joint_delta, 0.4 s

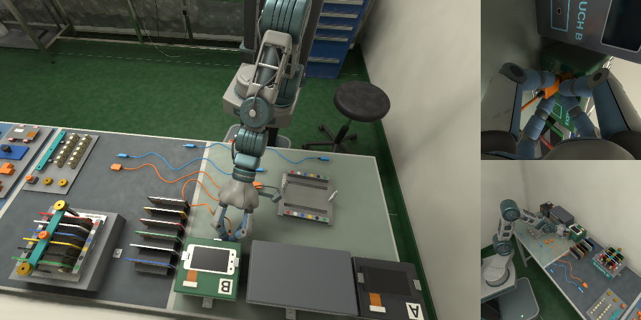R joints -53 55 16 125 -4 -13 32, 680 134 60, 79 4 -61, 52 -56 64, 15, tips 0 -24 156, 10 0 150, 0 10 150, -24 0 157. Torso joints 519. Base. Camera 822 217 689, -51 -18 -84, -34 94 0

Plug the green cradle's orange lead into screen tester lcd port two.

R501500503500497494500544t500487502i533500508m500532508r484500501 B500500500
